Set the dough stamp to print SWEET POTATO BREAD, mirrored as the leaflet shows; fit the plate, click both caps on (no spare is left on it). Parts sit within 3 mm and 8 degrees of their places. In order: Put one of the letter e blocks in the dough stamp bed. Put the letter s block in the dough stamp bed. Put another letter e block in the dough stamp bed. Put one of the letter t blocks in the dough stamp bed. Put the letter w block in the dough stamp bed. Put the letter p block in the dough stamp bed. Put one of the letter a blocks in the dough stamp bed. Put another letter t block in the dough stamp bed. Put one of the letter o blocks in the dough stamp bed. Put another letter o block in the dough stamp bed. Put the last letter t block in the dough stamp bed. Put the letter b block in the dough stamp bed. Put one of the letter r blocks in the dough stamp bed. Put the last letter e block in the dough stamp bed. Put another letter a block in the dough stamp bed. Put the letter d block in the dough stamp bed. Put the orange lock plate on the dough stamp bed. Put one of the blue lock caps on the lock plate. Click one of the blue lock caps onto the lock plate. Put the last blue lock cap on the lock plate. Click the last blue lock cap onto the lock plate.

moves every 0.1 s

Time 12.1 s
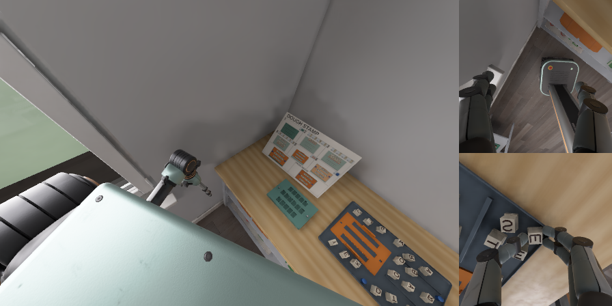C554 R669702194500600499474499403023t500479646i512519647m488519647e613592174 L460672323500600500592500460126t500575645i512426647m488426647e419625257

Rt500504499i500497499m500497499
R499498499t500508497i500494498m500494498
R499491499t500511496i500492497m500492497
R500482500500499500500t500509497
R498472504500493500500t500509497
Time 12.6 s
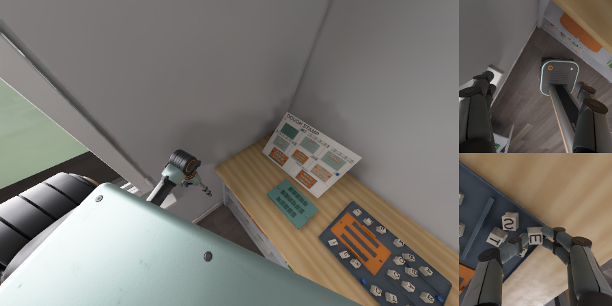C554 R670699194500600499475499403018t500482645i512517646m488517646e614587173 L460672323500600500592500460126t500575645i512426647m488426647e419625257

R494466509501485500500
R486469522500474500500
R477479536500464500500
R472489543500458501500
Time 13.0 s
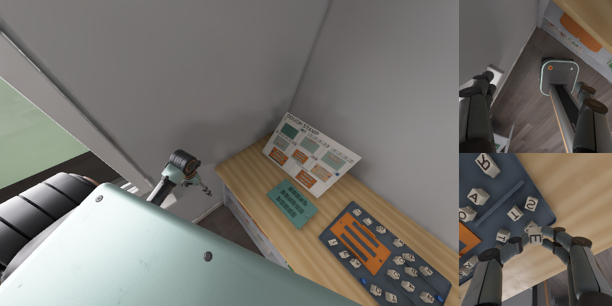C554 R665688203501600500510499400017t500482645i512517646m488517646e623568174 L460672324500600500592500460126t500575645i512426647m488426647e419625257

R472495543500455501500
R474497542501454501500
R476498539501454500500
R477499537501454500500
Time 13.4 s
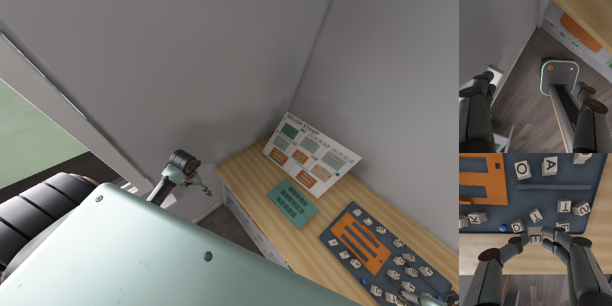C554 R654687220500600500569500427017t500482645i512517646m488517646e621573173 L460672323500600500592500460126t500575645i512426647m488426647e419625256

R477499537501453500500
R478499535500454500500
R479499534500454500500
R479499534501453500500
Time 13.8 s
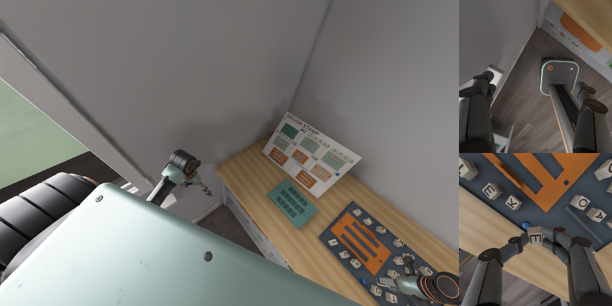C554 R645687236500600500599500487017t500482645i512517646m488517646e615589174 L460672323500600500592500460126t500575645i512426647m488426647e419625257

R480499533501454499500
R480499532500454499500
R480499531500455500500
R480499531500455500500
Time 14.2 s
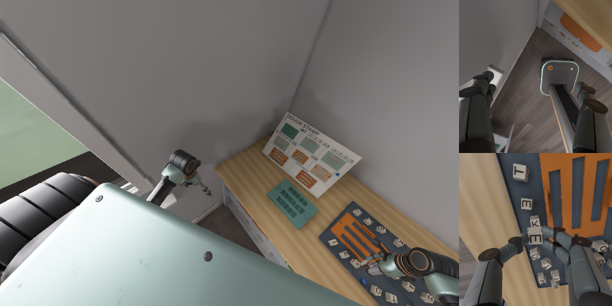C554 R638687250500600500586500551017t500482645i512517646m488517646e607603181 L460672323500600500592500460126t500575645i512426647m488426647e419625257

R480499531500454500500
R480499531500453500500
R481499531500454500500
R480499532500454500500
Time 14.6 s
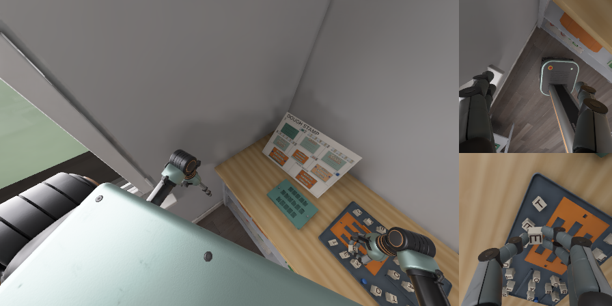C554 R630687263500600500536500593017t500482645i512517646m488517646e598615191 L460672323500600500592500460126t500575645i512426647m488426647e419625256

R480499532501453500500
R480499532501453500500
R481499531500454499500
R479499533500453499500
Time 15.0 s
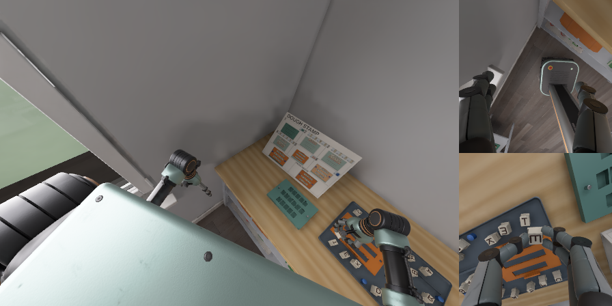C554 R622687277500600500470500595017t500482645i512517646m488517646e589623204 L460672323500600500592500460126t500575645i512426647m488426647e419625256

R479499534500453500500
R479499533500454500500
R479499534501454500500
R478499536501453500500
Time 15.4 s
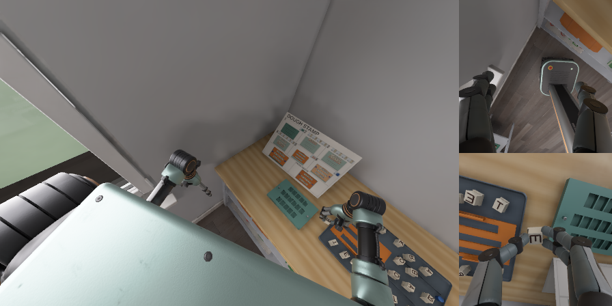C554 R613687291499600500416499555017t500482645i512517646m488517646e580627219 L460672323500600500592500460126t500575645i512426647m488426647e419625256

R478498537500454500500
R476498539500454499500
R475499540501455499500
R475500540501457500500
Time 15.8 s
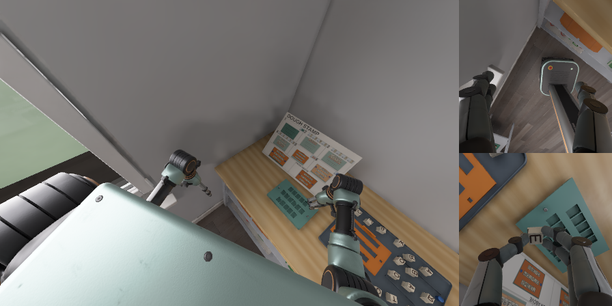C554 R604687308500600500400500492017t500482645i512517646m488517646e571626236 L460672323500600500592500460126t500575645i512426647m488426647e419625256

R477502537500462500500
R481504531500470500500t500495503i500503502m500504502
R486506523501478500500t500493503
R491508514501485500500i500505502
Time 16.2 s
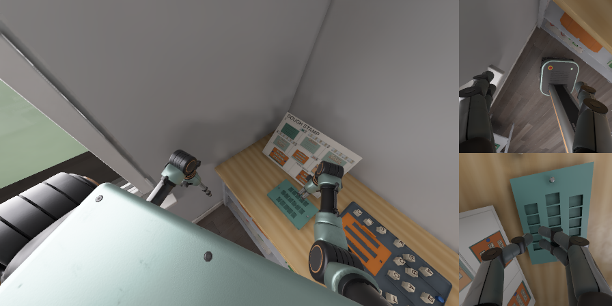C554 R596688322499600499414499449011t500486645i512514646m488514646e567621248 L460672323500600500592500460126t500575645i512426647m488426647e419625256

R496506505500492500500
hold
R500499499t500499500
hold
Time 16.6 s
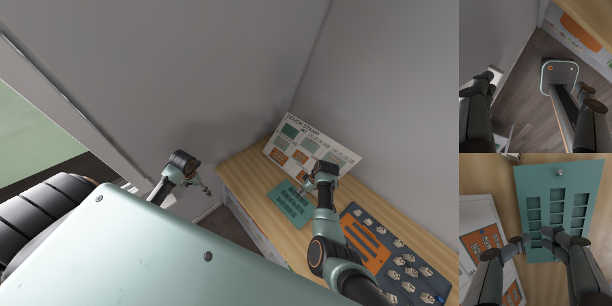C554 R595690324500600499418499443016t500483645i512516647m488516647e566620250 L460672323500600500592500460126t500575645i512426647m488426647e419625256

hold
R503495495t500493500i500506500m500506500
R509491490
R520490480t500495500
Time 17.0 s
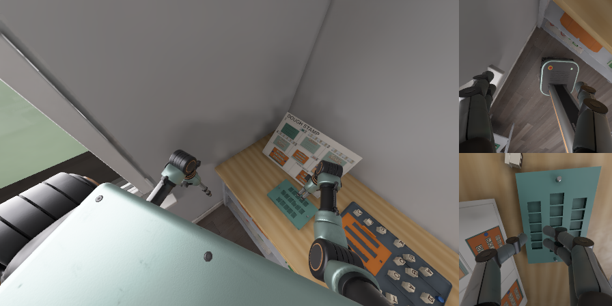C554 R597688322500600499418499443024t500478645i512520647m488520647e567621248 L460672323500600500592500460126t500575645i512426647m488426647e419625256

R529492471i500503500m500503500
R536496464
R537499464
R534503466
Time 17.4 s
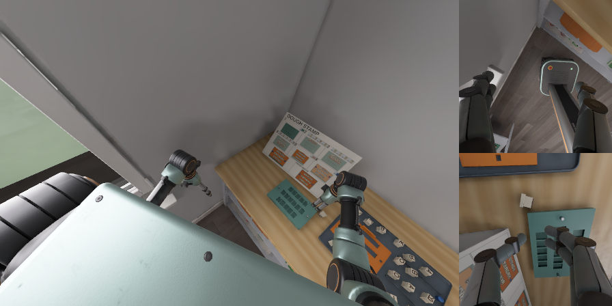C554 R612687307500600499418499443029t500477645i512522647m488522647e576624237 L460672323500600500592500460126t500575645i512426647m488426647e419625256

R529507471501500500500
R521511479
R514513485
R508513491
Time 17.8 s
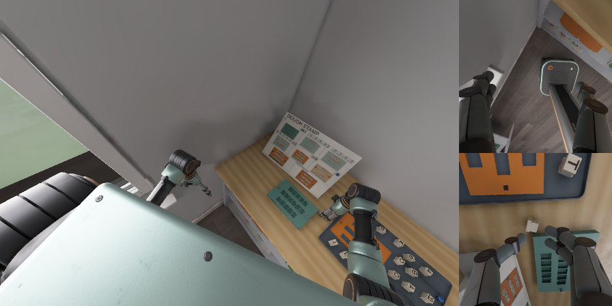C554 R620692299499600500418500443029t500477645i512523647m488523647e583624229 L460672323500600500592500460126t500575645i512426647m488426647e419625256

R503509496
R501504499500500499500
hold
R499499499
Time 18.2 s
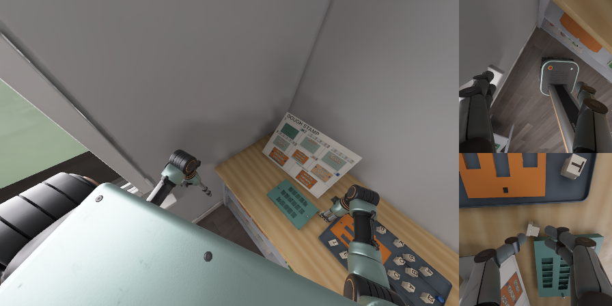C554 R621694298500600500418500443029t500477645i512523647m488523647e583624229 L460672323500600500592500460126t500575645i512426647m488426647e419625256

hold
R499500499t500497500i500503500m500503500
R500504501500505500500
R501509503500509500500
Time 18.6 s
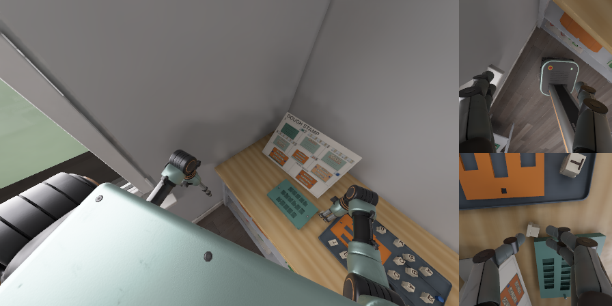C554 R621695299500600500415500447033t500474645i512525647m488525647e583624229 L460672323500600500592500460126t500575645i512426647m488426647e419625256

R501515503500511500500
R500519502500510500500
R500518500500507500500
R500514499
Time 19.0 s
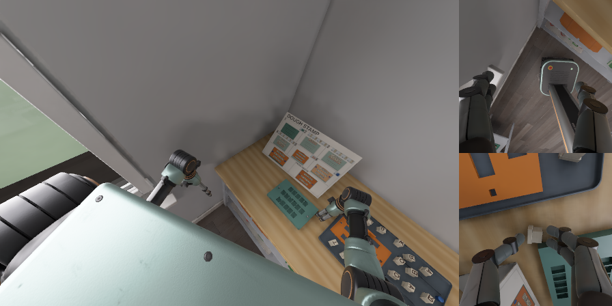C554 R621703300500600500410500457035t500474645i512525647m488525647e583623233 L460672323500600500592500460126t500575645i512426647m488426647e419625256

R500509498
R500506499
hold
hold
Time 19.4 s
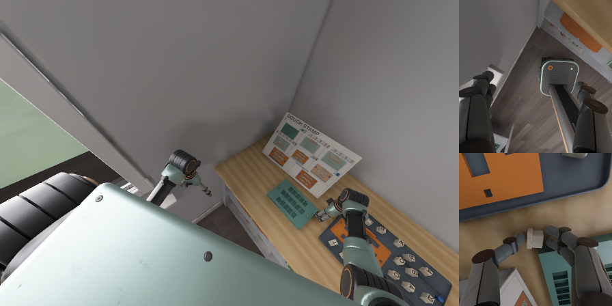C554 R621705300500600500410500457035t500474645i512525647m488525647e583623234 L460672323500600500592500460126t500575645i512426647m488426647e419625256

hold
Rt500505500i500495500m500495500
hold
Rt500505500i500495500m500495500
Rt500501500i500499500m500499500
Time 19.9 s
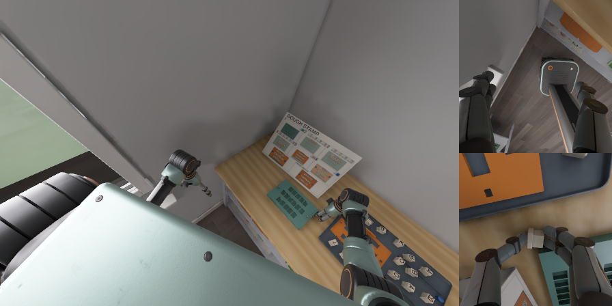C554 R621705300500600500410500457026t500478645i512521647m488521647e583623234 L460672323500600500592500460126t500575645i512426647m488426647e419625256

Rt500506498i500495498m500495498
Rt500513496i500490497m500490497
Rt500517494i500487496m500486496
Rm500487496
